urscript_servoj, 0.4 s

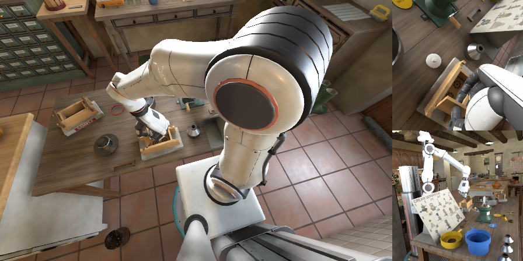R joints -40 3 125 -21 73 106, 352 276 119, -15 50 -85, -1 -86 -51, 0, tips 25 51 155, 27 75 157, 9 64 89, -14 61 79, -31 59 72. Torso joints 451. Base. Camera 3 140 739, 46 -13 -88, -27 -96 0
servoj([-0.6962, 0.0464, 2.1834, -0.3653, 1.2716, 1.8431])
rq_move(255)
set_thumb([0.025, 0.051, 0.155])
set_index([0.027, 0.075, 0.157])
set_middle([0.009, 0.064, 0.089])
set_ring([-0.014, 0.061, 0.079])
set_little([-0.031, 0.059, 0.072])
set_torso([0.451])
set_base([0.000, 0.000, 0.0000])

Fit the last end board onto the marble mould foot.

servoj([-0.6808, 0.0415, 2.1992, -0.3253, 1.2456, 1.8258])
set_thumb([0.025, 0.056, 0.153])
set_index([0.028, 0.069, 0.154])
set_ring([-0.014, 0.062, 0.079])
